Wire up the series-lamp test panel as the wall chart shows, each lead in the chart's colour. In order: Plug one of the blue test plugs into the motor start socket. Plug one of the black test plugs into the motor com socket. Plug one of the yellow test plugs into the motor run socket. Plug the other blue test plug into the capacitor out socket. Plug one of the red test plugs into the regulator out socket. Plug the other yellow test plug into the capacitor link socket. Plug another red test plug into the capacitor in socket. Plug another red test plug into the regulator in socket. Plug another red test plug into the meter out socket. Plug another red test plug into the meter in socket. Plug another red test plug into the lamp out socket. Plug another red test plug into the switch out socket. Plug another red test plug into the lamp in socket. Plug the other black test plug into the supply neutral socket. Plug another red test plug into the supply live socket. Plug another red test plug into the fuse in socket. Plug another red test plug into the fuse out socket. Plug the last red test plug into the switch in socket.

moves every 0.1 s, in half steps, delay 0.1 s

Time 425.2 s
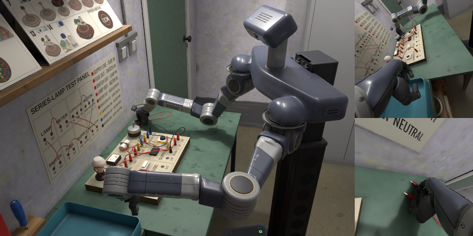C530 R440723619500600500439500579000t518536605i519556607m506545563r490543556l478541551e531696587 L460682424500600500504500400010t518470606i518435608m506456575r490460566l479461559e533639389

Re483514455
Re483510455
Re483508457
Re483506457
Re482502459
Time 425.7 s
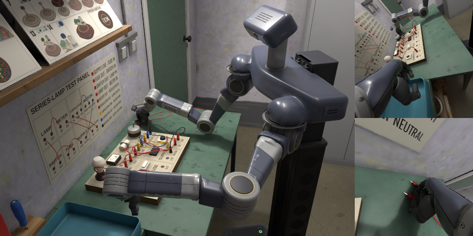C530 R441723619500600500439500579000t518536605i519556607m506545563r490543556l478541551e527699575 L460682424500600500504500400010t518470606i518435608m506456575r490460566l479461559e533639389

Re482500459
R502500501e480498458
Re480496458
Re479494460
Re479492460
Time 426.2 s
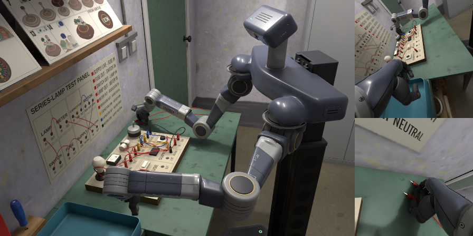C530 R441723619500600500439500579000t518536605i519556607m506545563r490543556l478541551e522698564 L460682424500600500504500400010t518470606i518435608m506456575r490460566l479461559e533639389

R503488497
R507470494
R522450483
R542442465
R559444448
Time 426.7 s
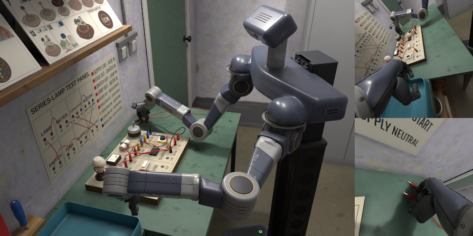C530 R444715616500600500439500579000t518536605i519556607m506545563r490543556l478541551e522698559 L460682424500600500504500400010t518470606i518435608m506456575r490460566l479461559e533639389

R572450438501498498500
R578454434501496496500
R580458433502496494500
R583460431502496494500
R583460430505494493500
